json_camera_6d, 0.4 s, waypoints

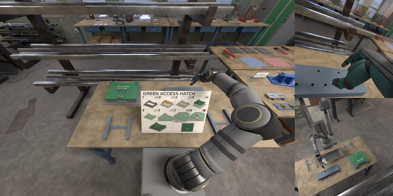R 340 -119 749, -33 46 82, 47 -67 57, 22, tips 13 15 104, 13 63 105, 6 36 63. Base. Head 0 49. Camera 677, 0 -66 -75
{"arm": {"position": [0.340, -0.119, 0.749], "rotation": [-0.816, -0.578, -0.006, 0.473, -0.674, 0.567], "gripper": 0.022, "thumb": [0.013, 0.015, 0.104], "index": [0.013, 0.063, 0.105], "middle": [0.006, 0.036, 0.063]}, "base": [0.000, 0.000, 0.000], "head": [0.000, 0.851]}

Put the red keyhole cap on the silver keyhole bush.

{"arm": {"position": [0.448, -0.080, 0.802], "rotation": [-0.793, -0.609, -0.022, 0.497, -0.666, 0.557], "gripper": 0.022, "thumb": [0.013, 0.015, 0.104], "index": [0.013, 0.063, 0.105], "middle": [0.006, 0.036, 0.063]}, "base": [0.000, 0.000, 0.000], "head": [-0.002, 0.850]}
